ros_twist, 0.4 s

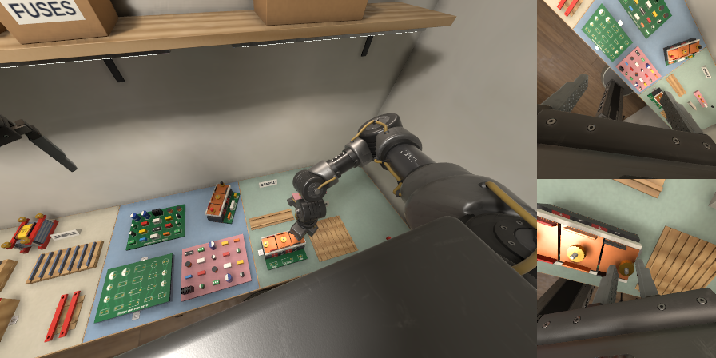R 326 -239 100, 0 0 -100, 45 -90 0, 28. L 420 290 559, 0 0 -100, 50 -87 0, 110. Base. Head -20 52. Camera 121 -26 796, 58 -21 -79, -34 -94 0

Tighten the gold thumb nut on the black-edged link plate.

right_twist: {linear: {x: 0.000, y: 0.000, z: 0.000}, angular: {x: 0.00, y: 0.00, z: 2.15}}
right_gripper: {position: 0.028}
left_twist: {linear: {x: 0.000, y: 0.000, z: 0.000}, angular: {x: 0.00, y: 0.00, z: 0.00}}
left_gripper: {position: 0.110}
cmd_vel: {linear: {x: 0.000, y: 0.000}, angular: {z: 0.000}}
head: {pan: 0.00, tilt: 0.00}
